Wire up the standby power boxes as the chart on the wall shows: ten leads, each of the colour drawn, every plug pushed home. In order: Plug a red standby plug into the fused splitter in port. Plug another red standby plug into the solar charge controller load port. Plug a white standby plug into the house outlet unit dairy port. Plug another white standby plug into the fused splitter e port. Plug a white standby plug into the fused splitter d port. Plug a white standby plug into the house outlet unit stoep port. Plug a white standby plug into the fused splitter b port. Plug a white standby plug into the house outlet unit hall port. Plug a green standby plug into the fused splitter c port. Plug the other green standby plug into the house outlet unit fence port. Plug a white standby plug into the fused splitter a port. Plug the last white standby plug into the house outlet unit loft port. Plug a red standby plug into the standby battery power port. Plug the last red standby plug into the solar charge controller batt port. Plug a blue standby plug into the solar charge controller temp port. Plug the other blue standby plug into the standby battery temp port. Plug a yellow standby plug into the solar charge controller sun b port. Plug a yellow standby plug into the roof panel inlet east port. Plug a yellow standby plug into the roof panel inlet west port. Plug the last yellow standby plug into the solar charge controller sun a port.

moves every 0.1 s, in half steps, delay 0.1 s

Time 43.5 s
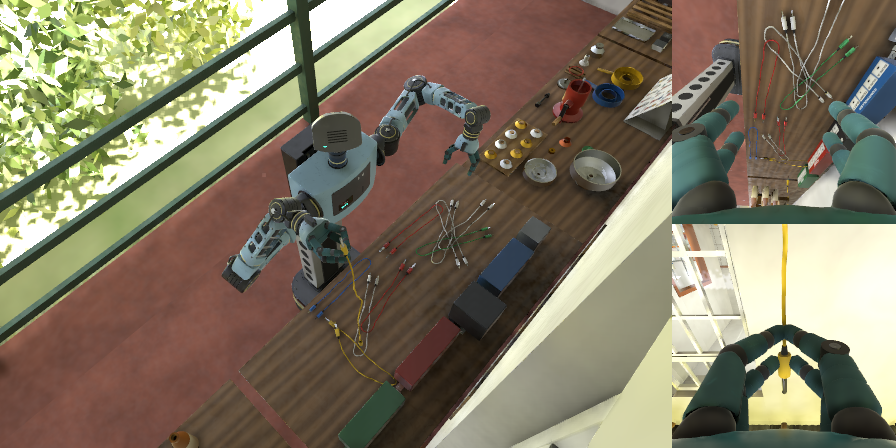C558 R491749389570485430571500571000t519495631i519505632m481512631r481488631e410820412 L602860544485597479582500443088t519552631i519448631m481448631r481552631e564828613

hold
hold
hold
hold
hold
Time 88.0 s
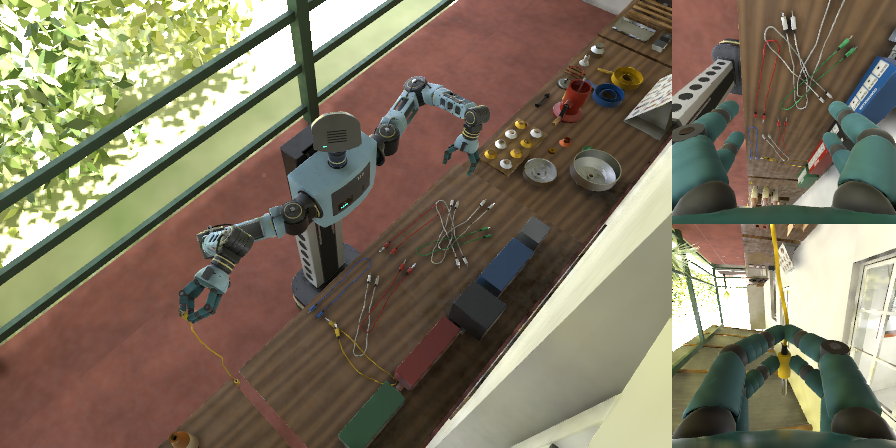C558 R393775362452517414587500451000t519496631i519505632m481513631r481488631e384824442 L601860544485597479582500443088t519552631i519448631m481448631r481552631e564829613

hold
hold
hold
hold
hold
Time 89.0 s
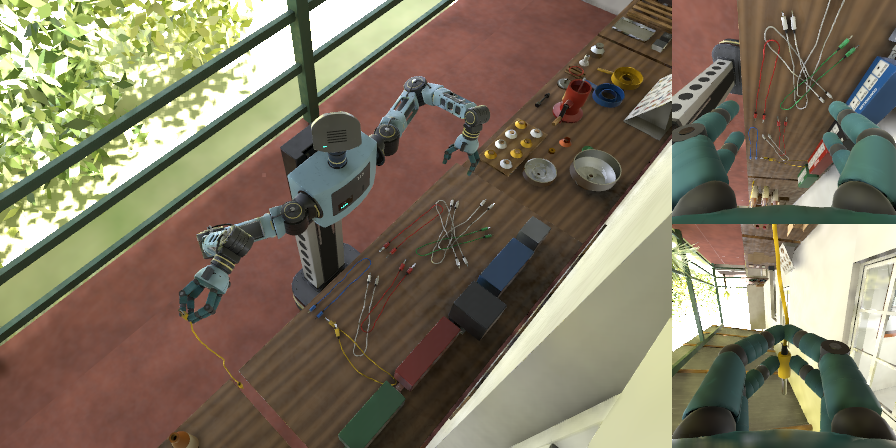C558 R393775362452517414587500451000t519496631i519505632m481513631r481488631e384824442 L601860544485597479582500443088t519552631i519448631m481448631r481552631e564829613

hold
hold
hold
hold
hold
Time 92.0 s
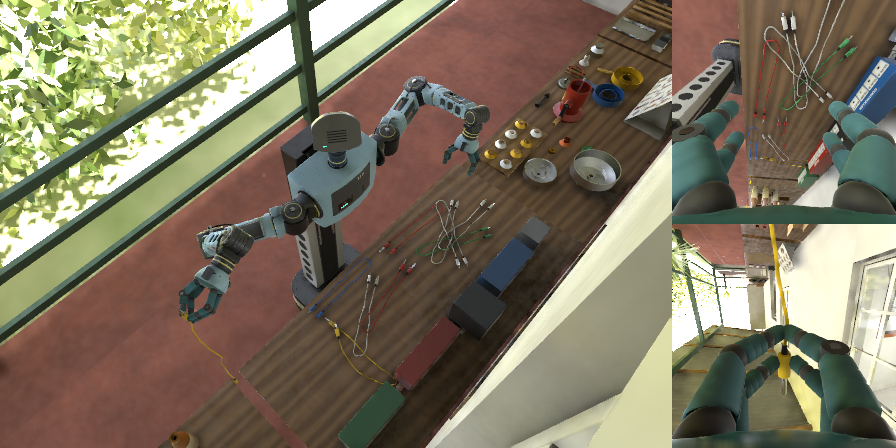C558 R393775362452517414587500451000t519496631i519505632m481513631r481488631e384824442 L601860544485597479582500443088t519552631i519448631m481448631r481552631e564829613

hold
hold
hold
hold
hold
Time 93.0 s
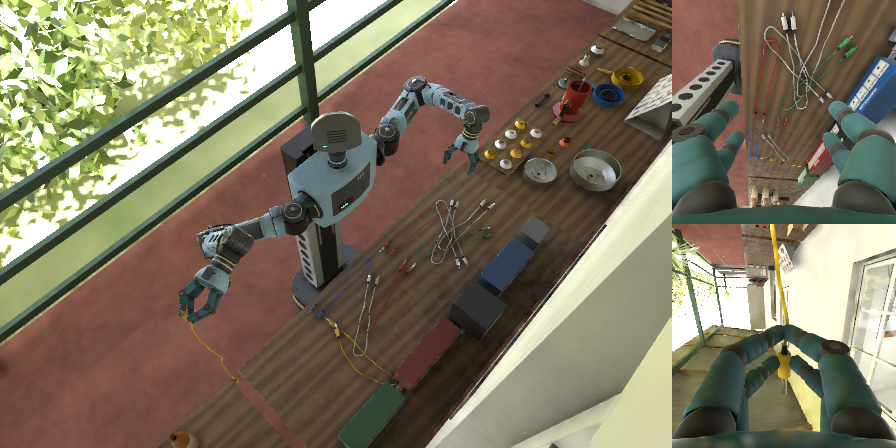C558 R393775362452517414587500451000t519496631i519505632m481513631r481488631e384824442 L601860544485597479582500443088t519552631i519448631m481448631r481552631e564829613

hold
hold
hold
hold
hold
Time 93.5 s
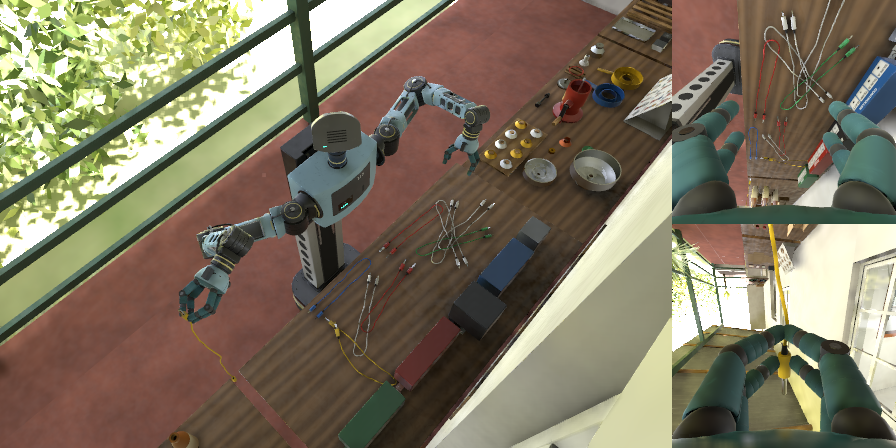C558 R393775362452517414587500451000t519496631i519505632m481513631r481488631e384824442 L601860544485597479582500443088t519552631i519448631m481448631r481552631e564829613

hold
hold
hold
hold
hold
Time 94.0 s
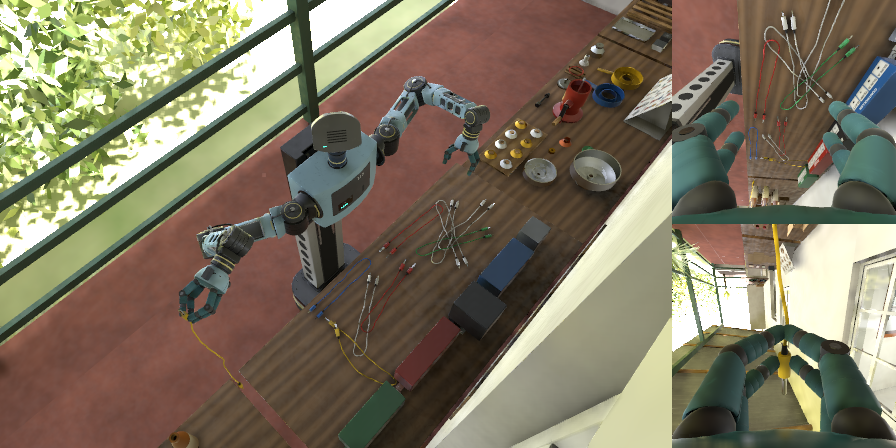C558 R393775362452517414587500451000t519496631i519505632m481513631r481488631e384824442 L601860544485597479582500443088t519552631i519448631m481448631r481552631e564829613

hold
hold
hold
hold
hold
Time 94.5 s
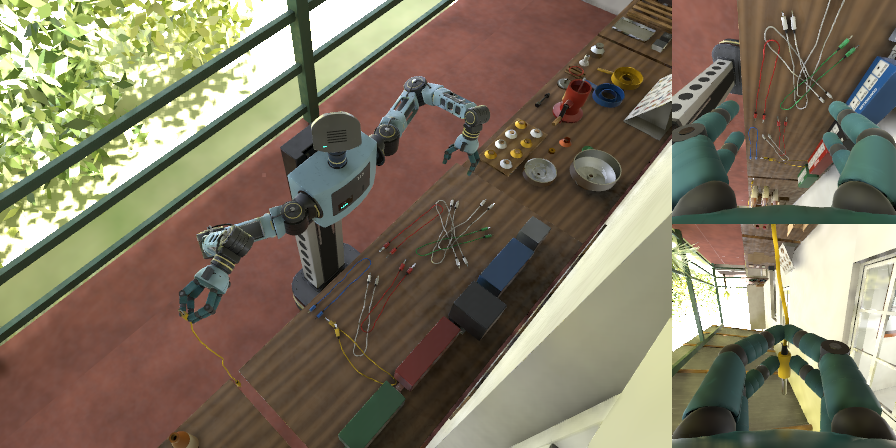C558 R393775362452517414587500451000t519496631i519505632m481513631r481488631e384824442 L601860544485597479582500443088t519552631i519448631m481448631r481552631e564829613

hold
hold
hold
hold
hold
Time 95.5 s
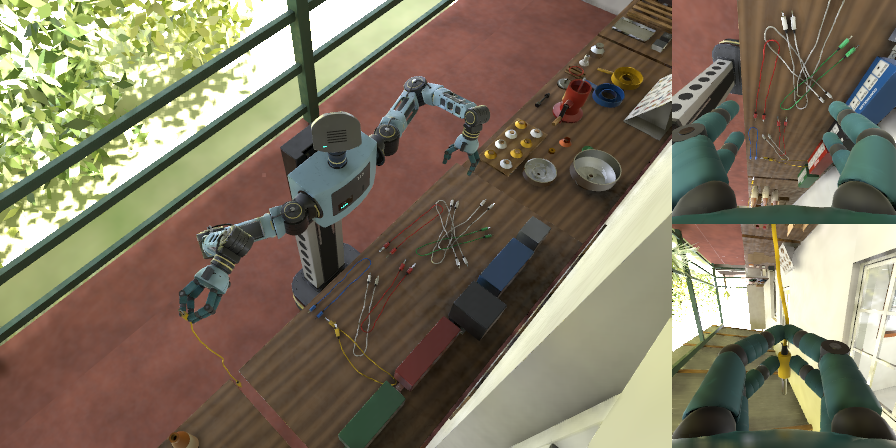C558 R393775362452517414587500451000t519496631i519505632m481513631r481488631e384824442 L601860544485597479582500443088t519552631i519448631m481448631r481552631e564829613

hold
hold
hold
hold
hold
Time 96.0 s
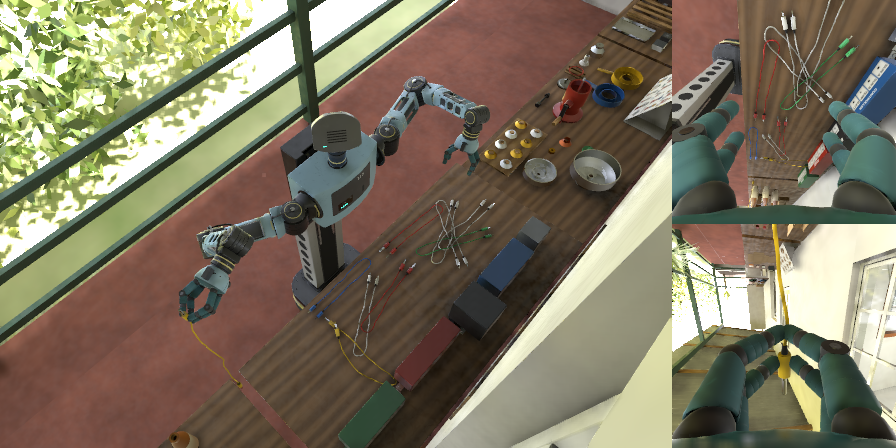C558 R393775362452517414587500451000t519496631i519505632m481513631r481488631e384824442 L601860544485597479582500443088t519552631i519448631m481448631r481552631e564829613

hold
hold
hold
hold
hold
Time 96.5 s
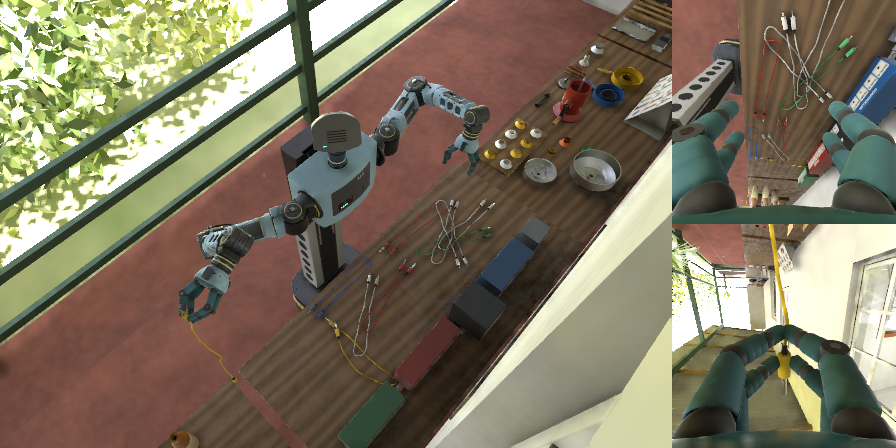C558 R393775362452517414587500451000t519496631i519505632m481513631r481488631e384824442 L601860544485597479582500443088t519552631i519448631m481448631r481552631e564829613

hold
hold
hold
hold
hold
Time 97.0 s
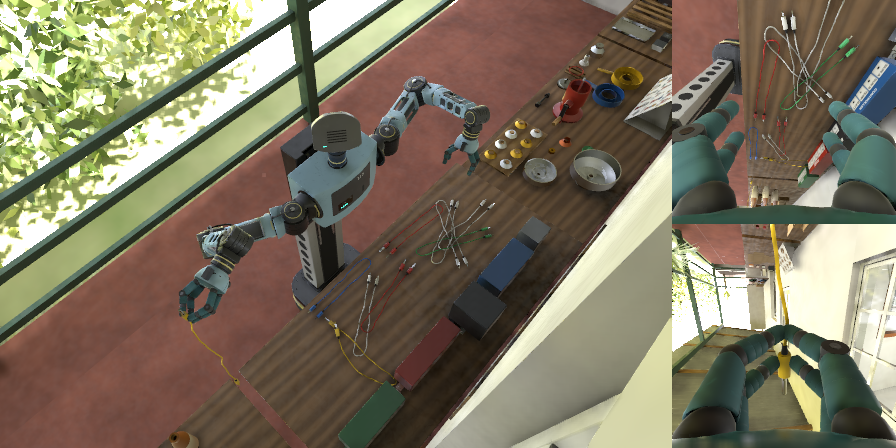C558 R393775362452517414587500451000t519496631i519505632m481513631r481488631e384824442 L601860544485597479582500443088t519552631i519448631m481448631r481552631e564829613

hold
hold
hold
hold
hold
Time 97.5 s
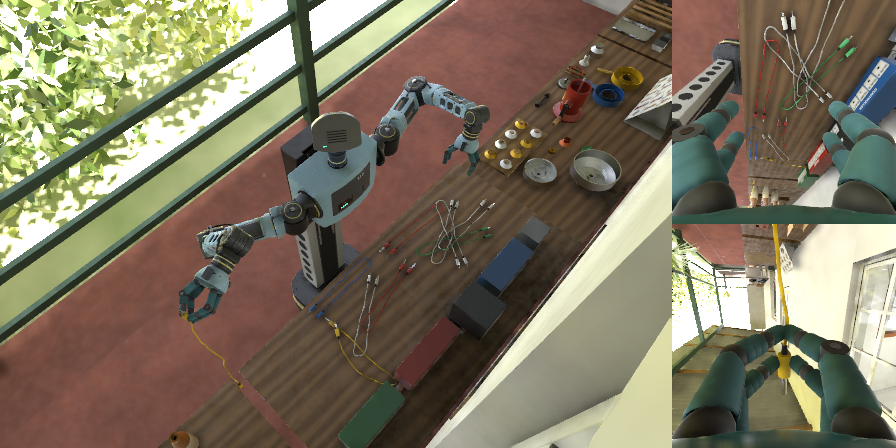C558 R393775362452517414587500451000t519496631i519505632m481513631r481488631e384824442 L601860544485597479582500443088t519552631i519448631m481448631r481552631e564829613

hold
hold
hold
hold
hold
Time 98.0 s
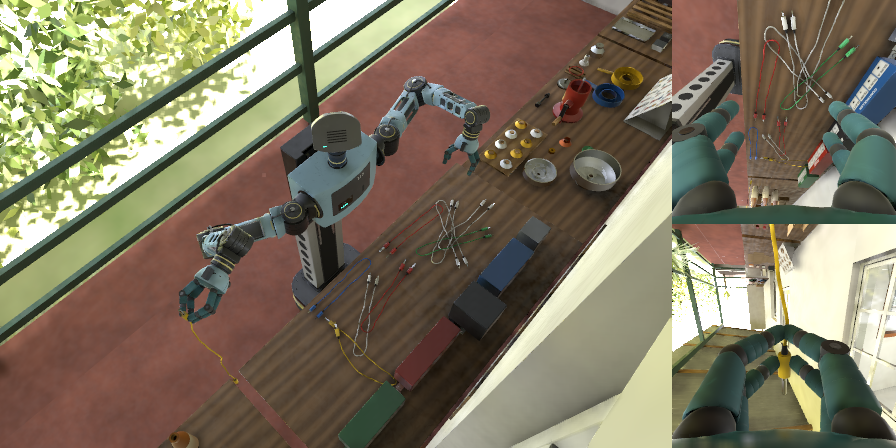C558 R393775362452517414587500451000t519496631i519505632m481513631r481488631e384824442 L601860544485597479582500443088t519552631i519448631m481448631r481552631e564829613

hold
hold
hold
hold
hold
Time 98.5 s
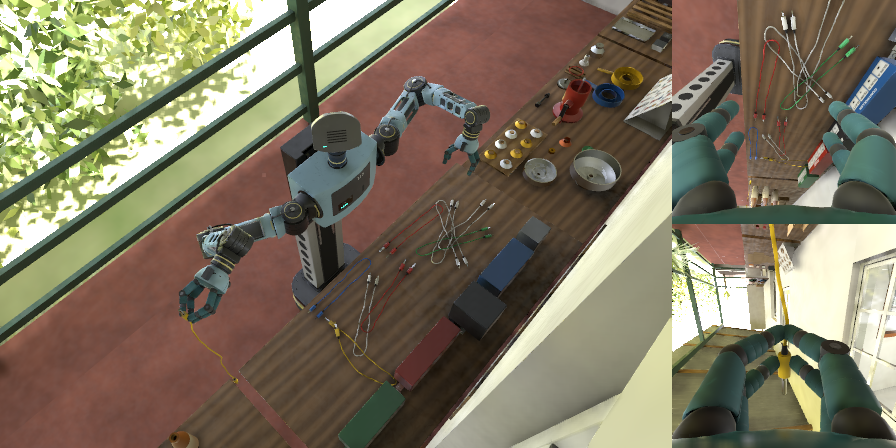C558 R393775362452517414587500451000t519496631i519505632m481513631r481488631e384824442 L601860544485597479582500443088t519552631i519448631m481448631r481552631e564829613

hold
hold
hold
hold
hold
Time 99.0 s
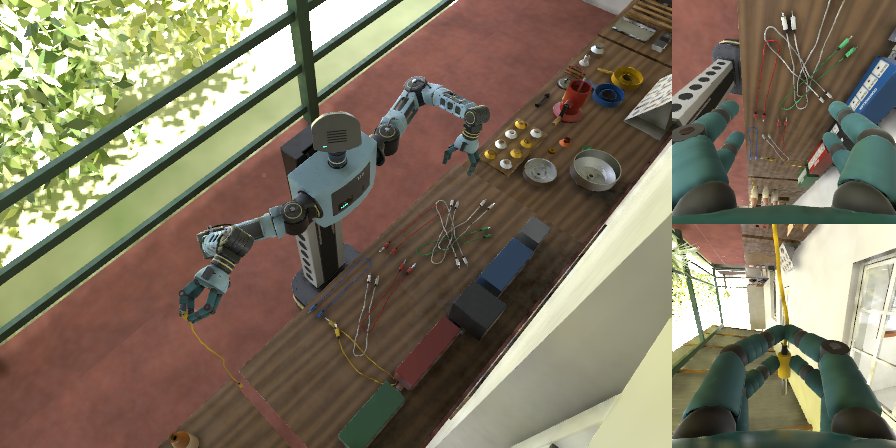C558 R393775362452517414587500451000t519496631i519505632m481513631r481488631e384824442 L601860544485597479582500443088t519552631i519448631m481448631r481552631e564829613

hold
hold
hold
hold
hold
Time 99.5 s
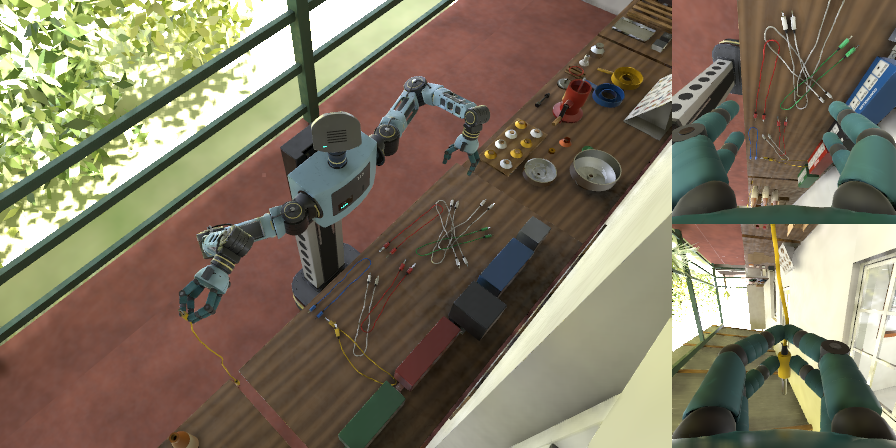C558 R393775362452517414587500451000t519496631i519505632m481513631r481488631e384824442 L601860544485597479582500443088t519552631i519448631m481448631r481552631e564829613

hold
hold
hold
hold
hold
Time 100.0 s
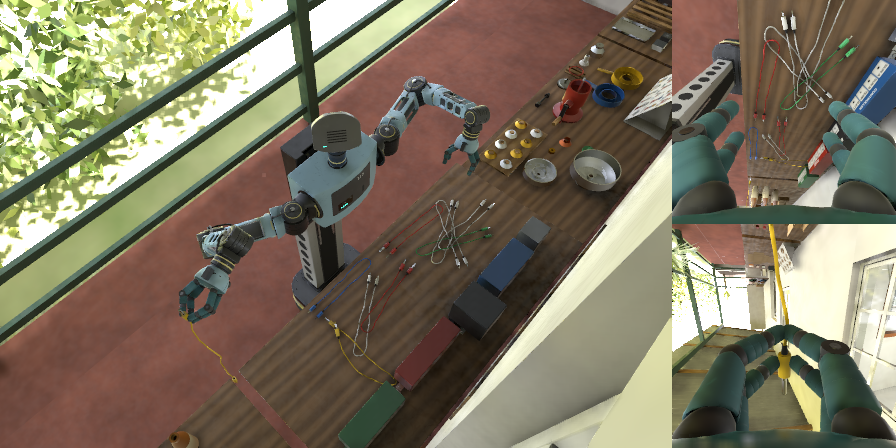C558 R393775362452517414587500451000t519496631i519505632m481513631r481488631e384824442 L601860544485597479582500443088t519552631i519448631m481448631r481552631e564829613

hold
hold
hold
hold
hold
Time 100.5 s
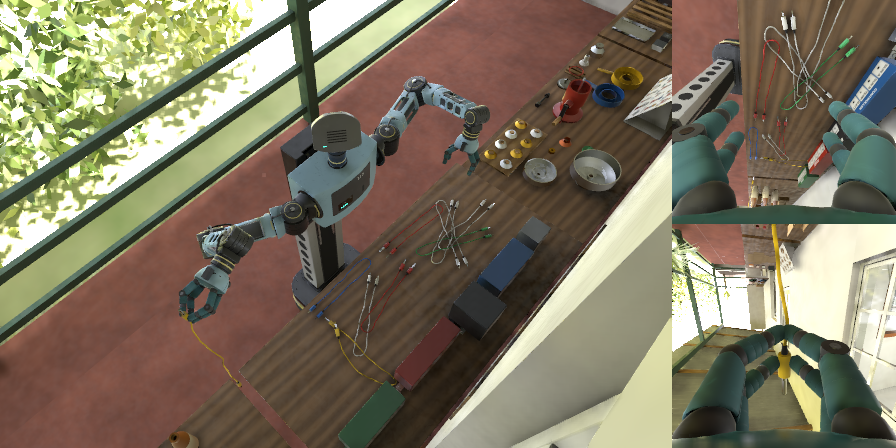C558 R393775362452517414587500451000t519496631i519505632m481513631r481488631e384824442 L601860544485597479582500443088t519552631i519448631m481448631r481552631e564829613

hold
hold
hold
hold
hold
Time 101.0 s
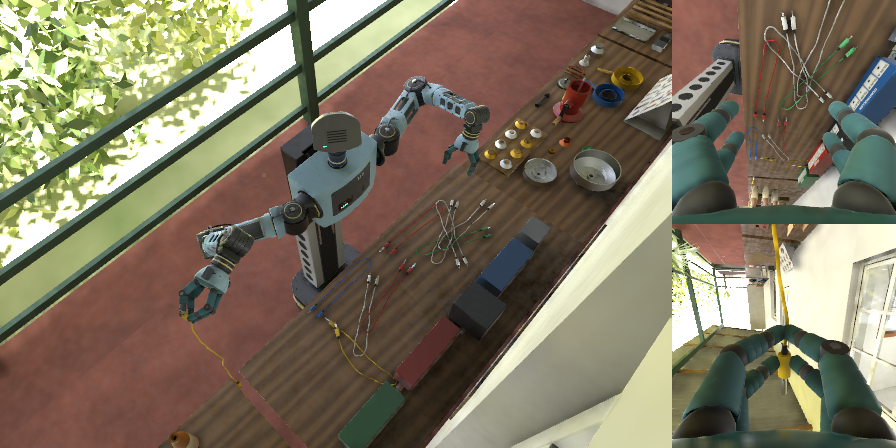C558 R393775362452517414587500451000t519496631i519505632m481513631r481488631e384824442 L601860544485597479582500443088t519552631i519448631m481448631r481552631e564829613

hold
hold
hold
hold
hold
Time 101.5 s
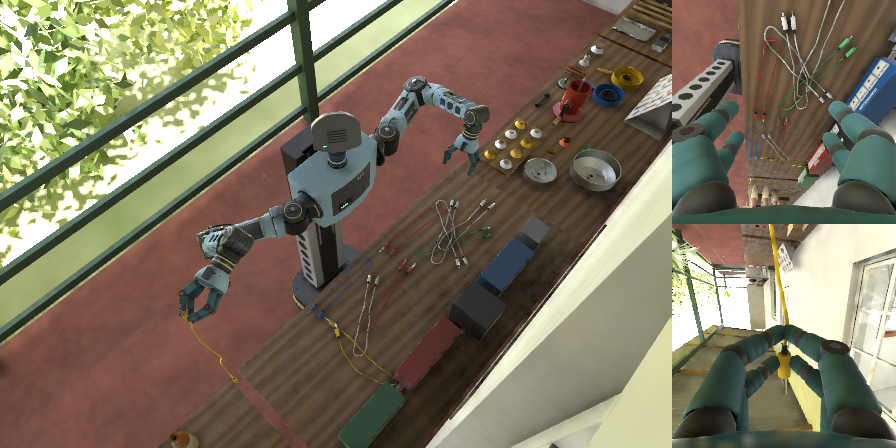C558 R393775362452517414587500451000t519496631i519505632m481513631r481488631e384824442 L601860544485597479582500443088t519552631i519448631m481448631r481552631e564829613

hold
hold
hold
hold
hold
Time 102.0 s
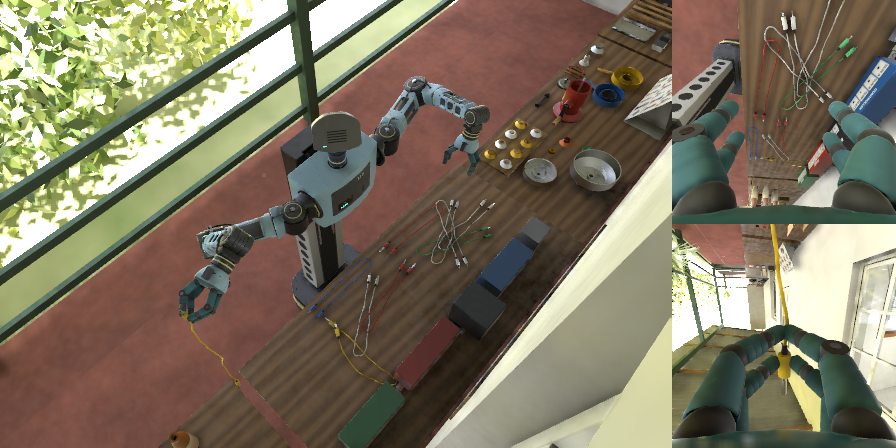C558 R393775362452517414587500451000t519496631i519505632m481513631r481488631e384824442 L601860544485597479582500443088t519552631i519448631m481448631r481552631e564829613

hold
hold
hold
hold
hold
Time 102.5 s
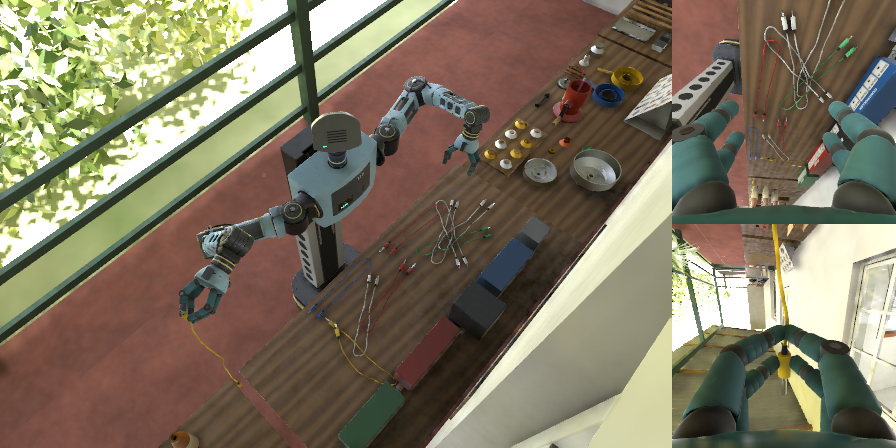C558 R393775362452517414587500451000t519496631i519505632m481513631r481488631e384824442 L601860544485597479582500443088t519552631i519448631m481448631r481552631e564829613

hold
hold
hold
hold
hold
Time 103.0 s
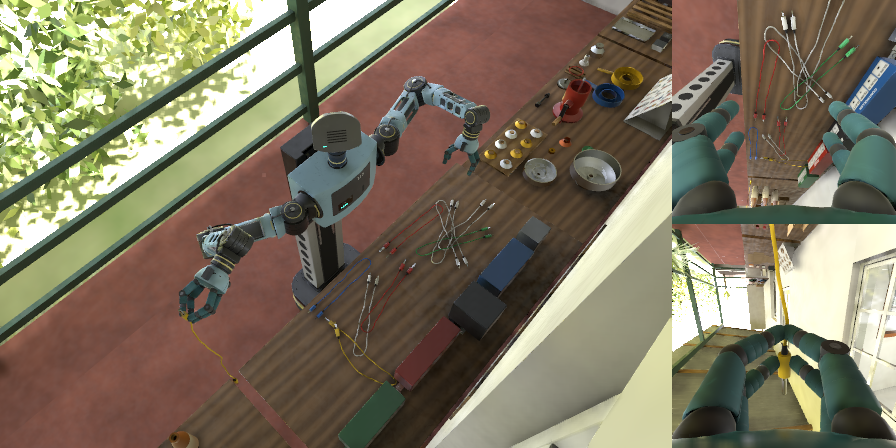C558 R393775362452517414587500451000t519496631i519505632m481513631r481488631e384824442 L601860544485597479582500443088t519552631i519448631m481448631r481552631e564829613

hold
hold
hold
hold
hold
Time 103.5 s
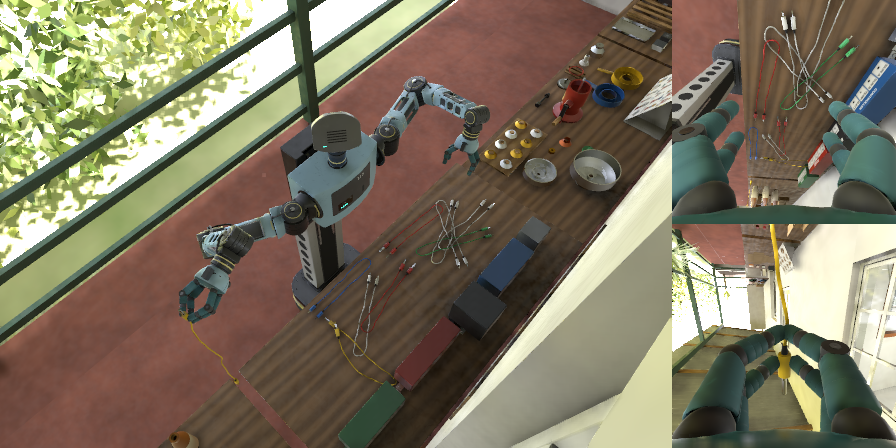C558 R393775362452517414587500451000t519496631i519505632m481513631r481488631e384824442 L601860544485597479582500443088t519552631i519448631m481448631r481552631e564829613

hold
hold
hold
hold
hold
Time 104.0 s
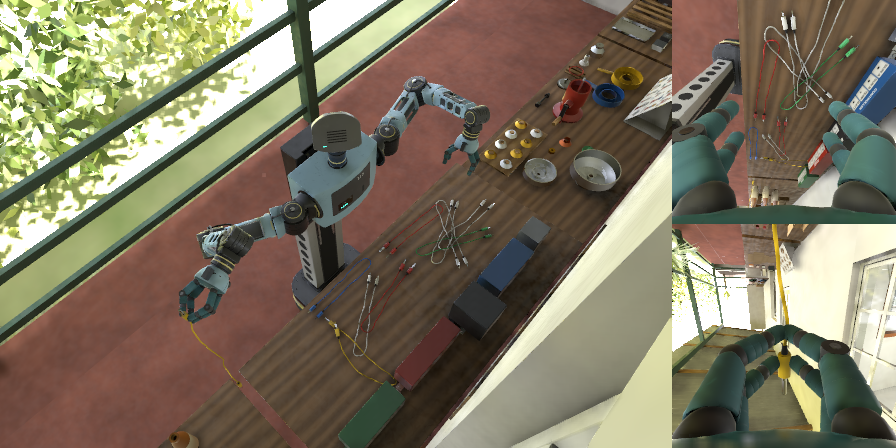C558 R393775362452517414587500451000t519496631i519505632m481513631r481488631e384824442 L601860544485597479582500443088t519552631i519448631m481448631r481552631e564829613

R514498503493506504500
R528496505482512509500
R553494508471516517500
R575494512462514523500
R601494514461500524500
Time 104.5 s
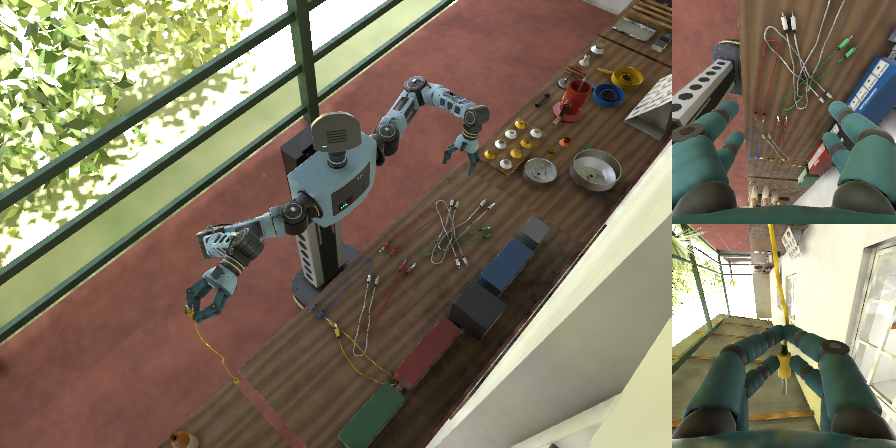C558 R397774362447508416584500446000t519496631i519505632m481513631r481488631e384823442 L601860544485597479582500443088t519552631i519448631m481448631r481552631e564829613

R615500514467482520500e503504491
R614524505484468508500
R603554496503458498500
R583582483523446492500
R564600474537436490500
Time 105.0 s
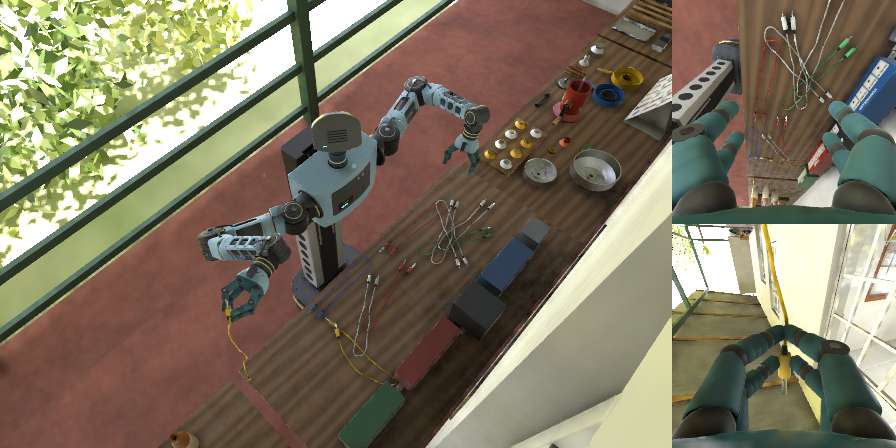C558 R421778363459489409591500459000t519496631i519505632m481513631r481488631e385824441 L601860544485597479582500443088t519552631i519448631m481448631r481552631e564829613

R553610467547428490500
R548614463550426493500
R546614462554430495500e490526531
R549612458558436500500
R549610455562432506500
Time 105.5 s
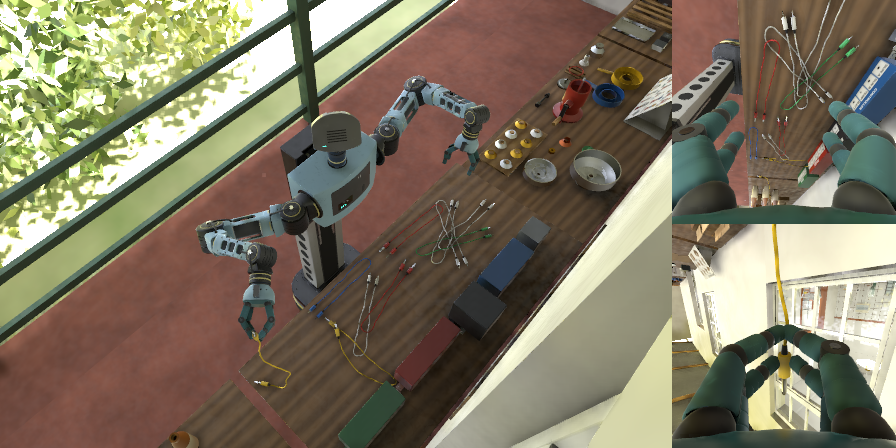C558 R433801355504522402600502504000t519496631i519505632m481513631r481488631e381829451 L601860544485597479582500443088t519552631i519448631m481448631r481552631e564829613

R549610455561426512500
R551610465552426516500
R554612483542434515500
R556612508532452515500e509506474
R558610533526470514500
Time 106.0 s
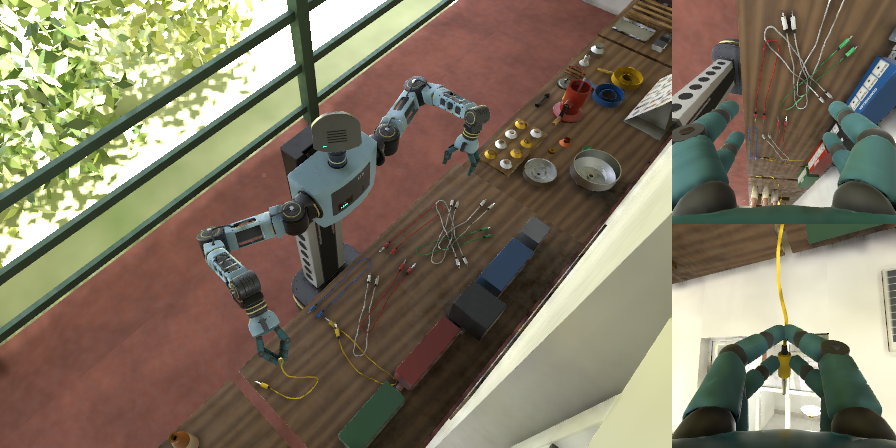C558 R444826349540557428587501550000t519496631i519505632m481512631r481488631e383829445 L601860544485597479582500443088t519552631i519448631m481448631r481552631e564828613

R559606552523484513500
R557602563522494514500
R555602567523498516500
R556602569526500517500
R551604569531500520500
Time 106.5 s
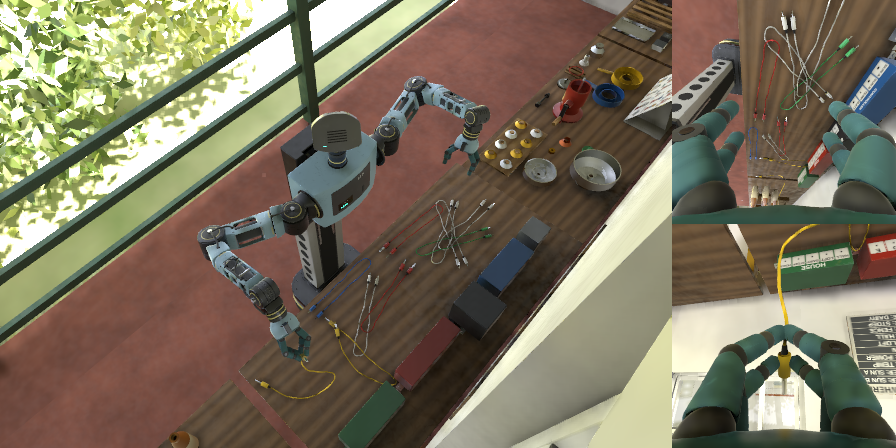C558 R456848359540572443582501557000t519496631i519505632m481512631r481488631e383828445 L601860544485597479582500443088t519552631i519448631m481448631r481552631e564829613

R544606569533498524500
R528608570532498522500e510496476
R511608574528500520500
R495608575527500518500
R485608578526502517500
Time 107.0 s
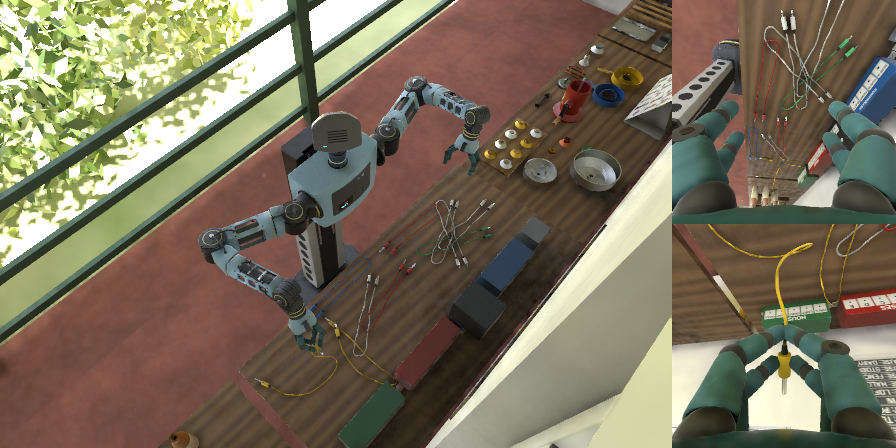C558 R463870374528587459582501558000t519496631i519505632m481513631r481488631e385826441 L602860544485597479582500443088t519552631i519448631m481448631r481552631e564828613

R479608577528510517500
R476608576532524519500
R473604571539550519500
R470600563543574517500e523510456
R463596556543588514500
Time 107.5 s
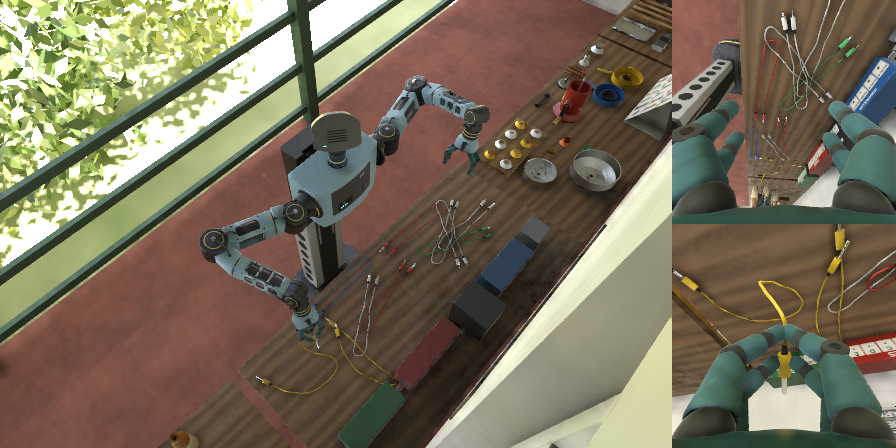C558 R458892389512596476590499543000t519496631i519505632m481513631r481488631e386824439 L601860544485597479582500443088t519552631i519448631m481448631r481552631e564828613

R454596550540594509500
R443598548527586504500
R431602544513580501500
R422602535503584501500
R415598521498592501500e493500512
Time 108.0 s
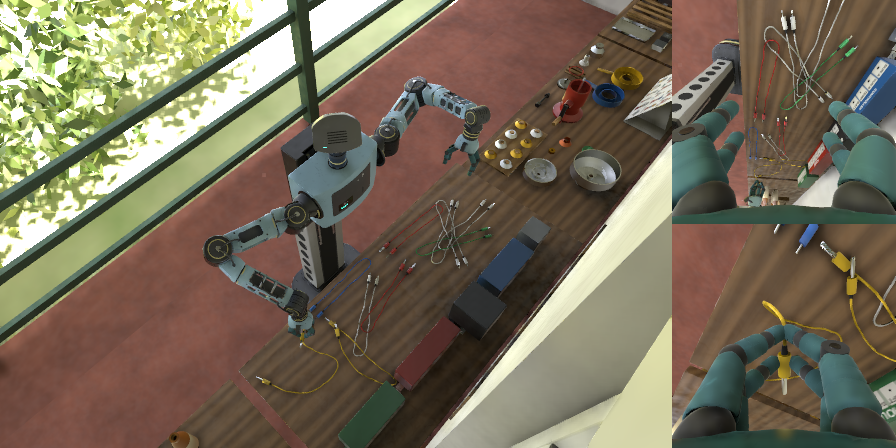C558 R447913399499600494599500483000t519496631i519505632m481512631r481488631e388824435 L601860544485597479582500443088t519552631i519448631m481448631r481552631e564829613

R409588494503584501500e494504506
R408578468508568494500e501510497
R414570454512542492500e505516489
R427564453513524491500
R449558464510510493500
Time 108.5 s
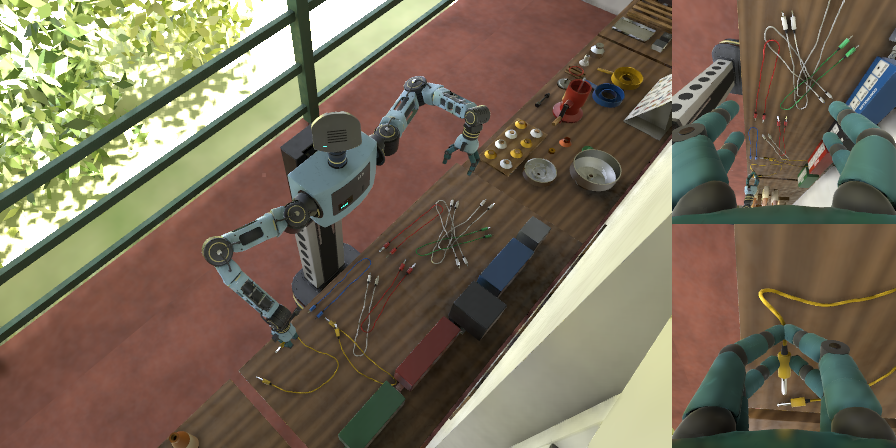C558 R430930396499600500579501439000t519496631i519505632m481512631r481488631e387825436 L601860544485597479582500443088t519552631i519448631m481448631r481552631e564829613

R470550477507504493500
R485536488
R492524496
R497514499
R498506501500500500500
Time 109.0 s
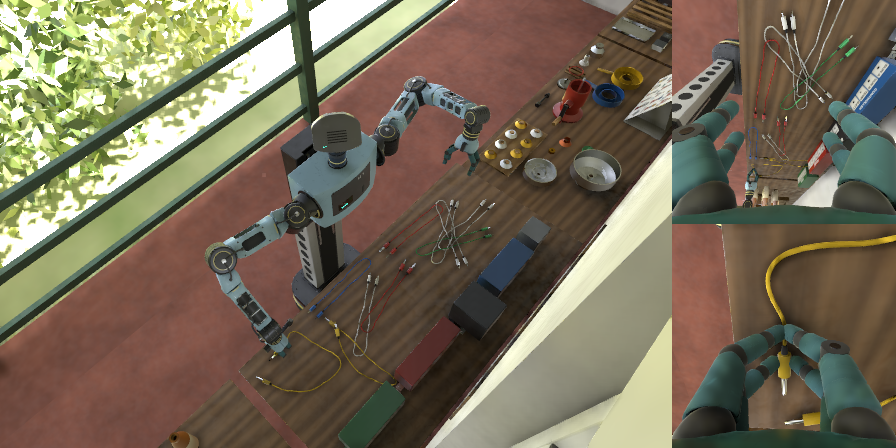C558 R425939392503600504577500436000t519496631i519505632m481512631r481488631e390828431 L601860544485597479582500443088t519552631i519448631m481448631r481552631e564829613

hold
hold
hold
hold
hold
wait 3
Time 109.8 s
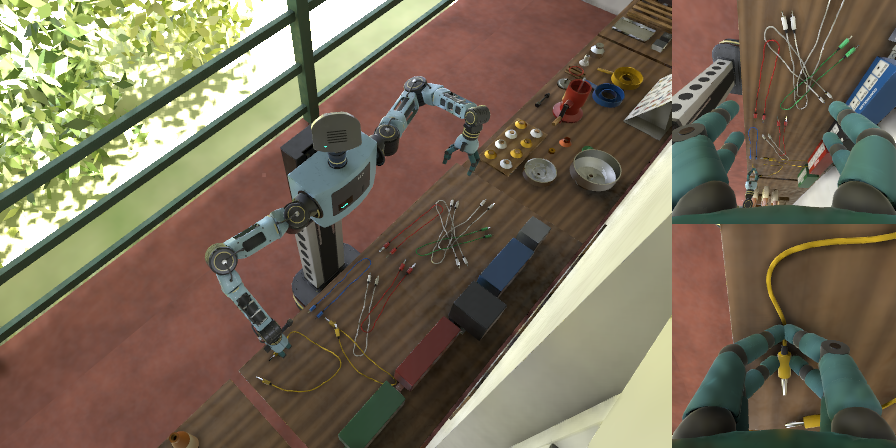C558 R425940392503600504577500436000t519496631i519505632m481512631r481488631e390829430 L601860544485597479582500443088t519552631i519448631m481448631r481552631e564829613

hold
hold
hold
hold
hold
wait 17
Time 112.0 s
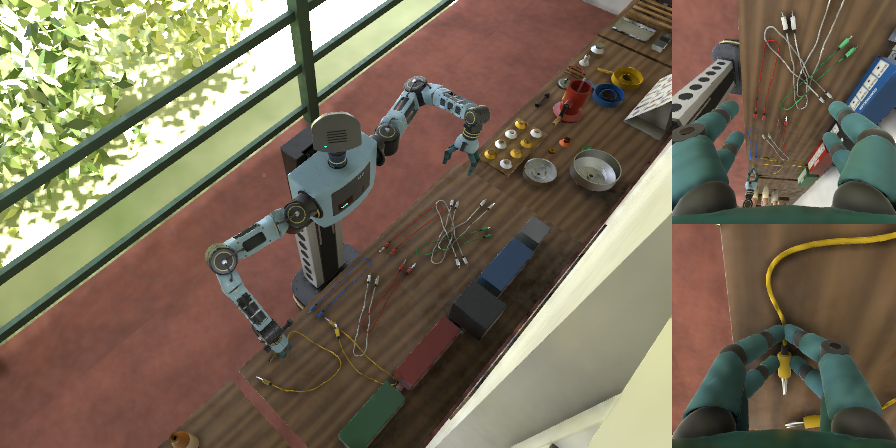C558 R425940392503600504577500436000t519496631i519505632m481512631r481488631e390829430 L601860544485597479582500443088t519552631i519448631m481448631r481552631e564829613

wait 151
Ri500467477
Rt500514492i500476484m500476487r500524487
Rt500498498i500496495m500492496r500507496
Rt500486500i500513499m500506500r500493500
Rt500485501i500516500m500508500r500491500
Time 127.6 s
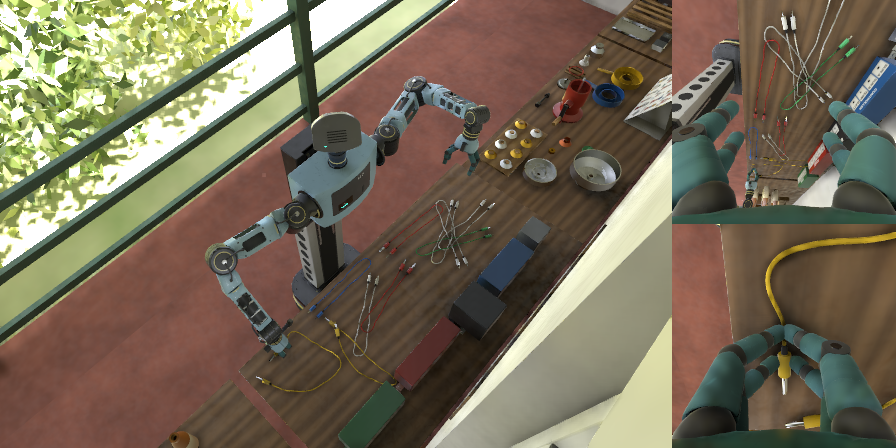C558 R425940392503600504577500436000t519494631i519505631m481513631r481488631e390829430 L601860544485597479582500443088t519552631i519448631m481448631r481552631e564829613

Rt500488501i500516500m500509500r500491500
Ri500508500m500505500r500495500
hold
hold
hold
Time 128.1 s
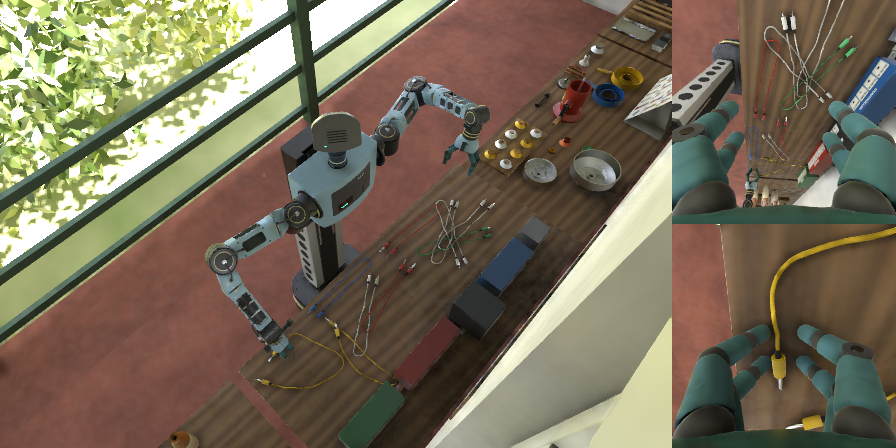C558 R425940392503600504577500436026t519479631i519521631m481522631r481478631e390829430 L601860544485597479582500443088t519552631i519448631m481448631r481552631e564829613

R500496500m500499500r500501500
R500486500
R503470501
R507442500
R517418503500498500500
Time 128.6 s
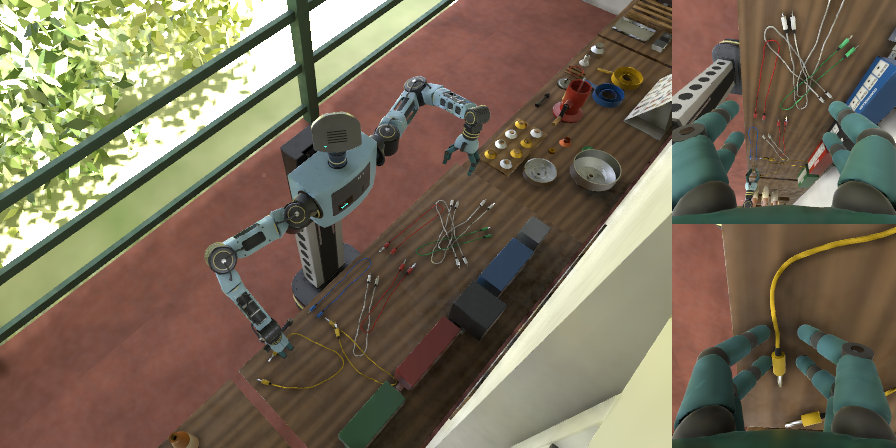C558 R425938392503600504577500436026t519479631i519521631m481521631r481479631e390828431 L601860544485597479582500443088t519552631i519448631m481448631r481552631e564829613

R547408519500490500500
R581414542500480500500
R613436561500462500500e502500496
R632460575500442500500e516514470
R641476581502420499500e533524444
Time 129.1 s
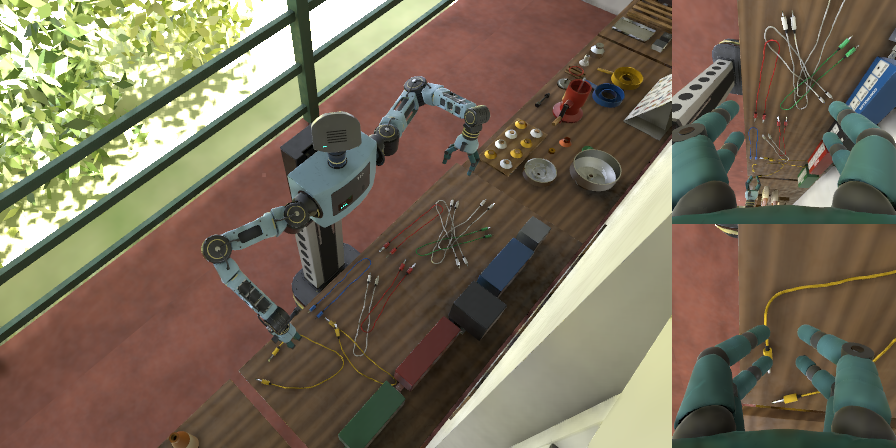C558 R436922397503600504583500444026t519479631i519521631m481521631r481479631e387824437 L601860544485597479582500443088t519552631i519448631m481448631r481552631e564829613

R643482584502402499500e547534427
R642484585502390499500
R641486584502384499500
R639486585500382500500
R637486589500382500500
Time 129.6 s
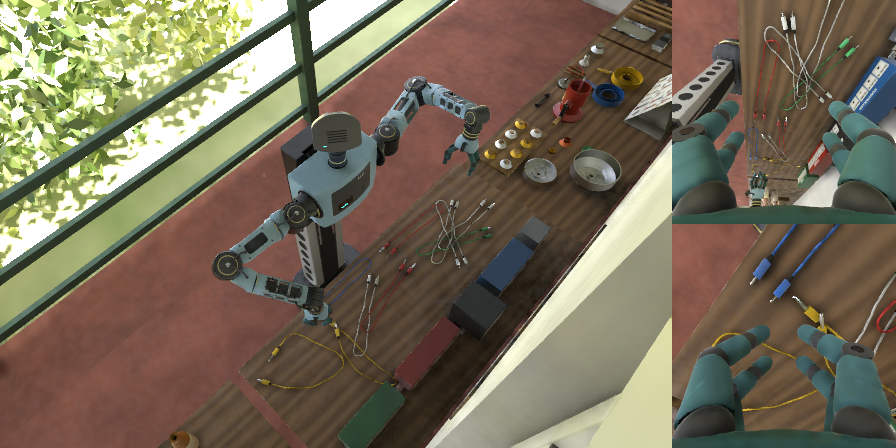C558 R465918413499600505600501507026t519479631i519521631m481521631r481479631e397831422 L601860544485597479582500443088t519552631i519448631m481448631r481552631e564829613

R632486592501382497500
R626486598502382499500e651552427
R621484602501382497500
R619484606500382500500
R616486608502382499500
